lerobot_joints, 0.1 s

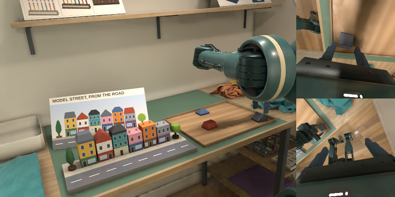R joints 136 66 -107 118 122 -98 60, 347 -262 1098, 1 12 -99, -12 -99 -12, 110. L joints 89 8 -102 93 88 -78 6, 404 -36 843, 0 0 -100, 98 18 0, 55. Torso joints 351. Base. Camera -556 619 1290, 94 -13 -32, -16 -98 -7
{"right_j1.pos": 135.7, "right_j2.pos": 66.1, "right_j3.pos": -107.2, "right_j4.pos": 117.7, "right_j5.pos": 121.8, "right_j6.pos": -97.9, "right_j7.pos": 59.8, "right_grip.pos": 100, "left_j1.pos": 88.7, "left_j2.pos": 8.3, "left_j3.pos": -102.2, "left_j4.pos": 93.2, "left_j5.pos": 87.9, "left_j6.pos": -77.9, "left_j7.pos": 5.6, "left_grip.pos": 50, "t1.pos": 351.4, "forward.pos": 0.0, "left.pos": 0.0, "turn_left.pos": 0.0}

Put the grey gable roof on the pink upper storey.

{"right_j1.pos": 135.7, "right_j2.pos": 66.1, "right_j3.pos": -107.2, "right_j4.pos": 117.7, "right_j5.pos": 121.7, "right_j6.pos": -97.9, "right_j7.pos": 59.7, "right_grip.pos": 100, "left_j1.pos": 87.6, "left_j2.pos": 8.1, "left_j3.pos": -102.9, "left_j4.pos": 92.7, "left_j5.pos": 86.8, "left_j6.pos": -77.1, "left_j7.pos": 5.6, "left_grip.pos": 50, "t1.pos": 351.4, "forward.pos": 0.0, "left.pos": 0.0, "turn_left.pos": 0.0}
